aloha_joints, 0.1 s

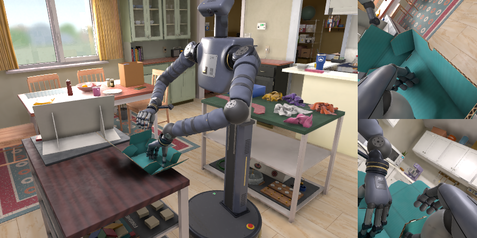R joints 27 48 -66 112 143 10 -98, 473 -40 965, 44 50 -74, 49 56 67, 49, tips 15 15 124, 21 79 125, 4 79 126, -13 80 122, -27 82 109. L joints 54 40 -91 92 81 -32 -45, 467 83 837, 15 -1 -99, -6 100 -2, 78, tips 13 1 124, 21 -92 125, 4 -92 125, -12 -92 121, -27 -94 107. Torso joints 811. Base. Camera 901 1135 1468, -44 -83 -34, -88 47 -2
[0.939, 0.699, -1.583, 1.604, 1.410, -0.566, -0.788, 0.81, 0.013, 0.001, 0.124, 0.021, -0.092, 0.125, 0.004, -0.092, 0.125, -0.012, -0.092, 0.121, -0.027, -0.094, 0.107, 0.472, 0.843, -1.157, 1.961, 2.504, 0.180, -1.705, 0.51, 0.015, 0.015, 0.124, 0.021, 0.079, 0.125, 0.004, 0.079, 0.126, -0.013, 0.080, 0.122, -0.027, 0.082, 0.109, 0.811, 0.000, 0.000, 0.000]

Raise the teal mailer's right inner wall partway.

[0.919, 0.693, -1.585, 1.574, 1.442, -0.551, -0.835, 0.77, 0.015, -0.002, 0.124, 0.021, -0.091, 0.125, 0.004, -0.092, 0.125, -0.012, -0.093, 0.121, -0.027, -0.094, 0.107, 0.404, 0.869, -1.076, 1.956, 2.463, 0.157, -1.673, 0.50, 0.016, 0.016, 0.124, 0.021, 0.079, 0.125, 0.004, 0.080, 0.126, -0.013, 0.080, 0.122, -0.027, 0.082, 0.109, 0.810, 0.000, 0.000, 0.000]
